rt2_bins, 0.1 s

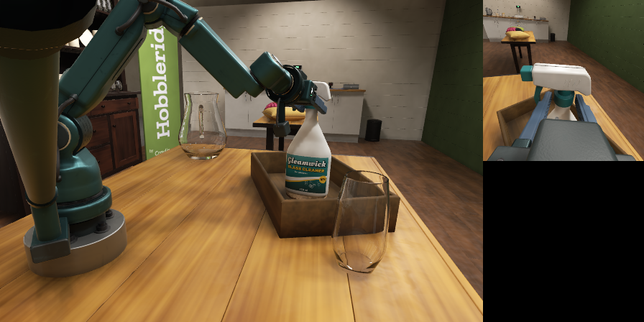R 495 -20 221, 85 40 -33, 43 -90 0, 41. Camera 9 -514 282, 50 82 -27, 86 -51 1

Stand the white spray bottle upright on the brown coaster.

0 117 123 128 128 128 128 123
